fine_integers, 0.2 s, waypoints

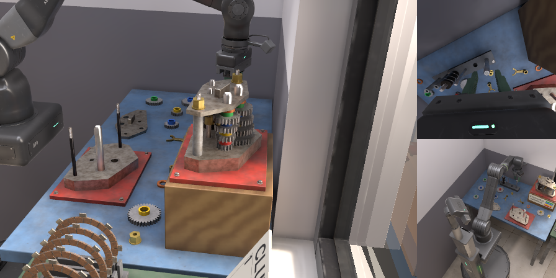R 688 -10 158, 0 0 -100, -34 -94 0, 40. Base. Camera 748 -1104 566, -10 90 -44, 99 12 3
68834,-1047,15771,30933,-5388,10,3958,0,0,0

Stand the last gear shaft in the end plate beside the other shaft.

68716,-1029,14700,30932,-5388,10,3958,37,40,-13
